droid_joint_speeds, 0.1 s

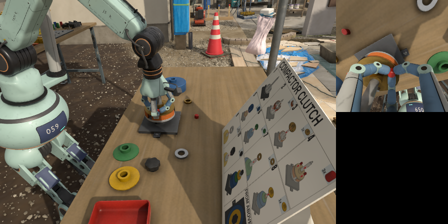R joints -6 30 91 5 49 134, 510 76 69, -2 9 -100, -66 -75 -5, 10, tips 0 -13 131, 11 6 132, -13 7 132. Torso joints 216. Base. Camera 838 -500 480, -38 76 -52, 91 41 -6

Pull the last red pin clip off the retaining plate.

[0.00, -0.07, 0.00, 0.00, 0.06, 0.01, 0.93, 0.000, 0.000, 0.000, 0.000, 0.000, 0.000, 0.000, 0.000, 0.000, 0.000, 0.000, 0.000, 0.00]
